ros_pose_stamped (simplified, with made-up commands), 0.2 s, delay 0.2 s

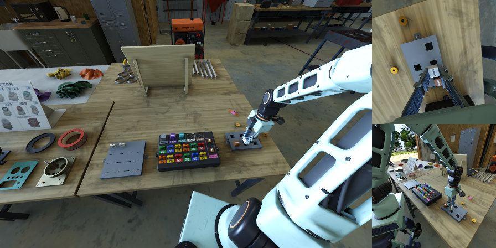R 457 -49 75, 0 0 -100, -92 -40 0, 26. Base. Camera -7 158 657, 61 20 -77, 31 -95 0
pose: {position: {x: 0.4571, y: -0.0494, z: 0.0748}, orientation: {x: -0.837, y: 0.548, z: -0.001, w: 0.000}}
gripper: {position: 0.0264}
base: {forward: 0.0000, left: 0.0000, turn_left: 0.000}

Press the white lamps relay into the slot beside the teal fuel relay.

pose: {position: {x: 0.4392, y: 0.0359, z: 0.1068}, orientation: {x: -0.837, y: 0.547, z: 0.001, w: -0.001}}
gripper: {position: 0.0007}
base: {forward: 0.0000, left: 0.0001, turn_left: 0.000}
